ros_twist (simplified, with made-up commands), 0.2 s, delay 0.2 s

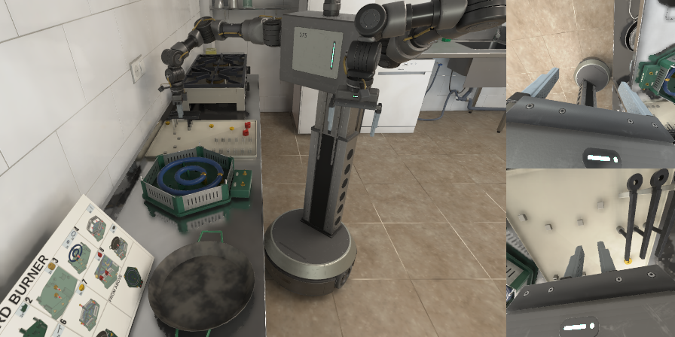R 364 -640 140, 0 0 -100, -68 -74 0, 26. L 418 323 383, 0 0 -100, 38 -93 0, 110. Base. Camera 1226 682 790, -61 -57 -54, -68 73 -1

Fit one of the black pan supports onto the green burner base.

right_twist: {linear: {x: -0.040, y: -0.112, z: -0.005}, angular: {x: -0.02, y: 0.01, z: -0.07}}
right_gripper: {position: 0.026}
left_twist: {linear: {x: 0.000, y: 0.000, z: 0.000}, angular: {x: 0.00, y: 0.00, z: 0.00}}
left_gripper: {position: 0.110}
cmd_vel: {linear: {x: 0.000, y: 0.000}, angular: {z: 0.00}}
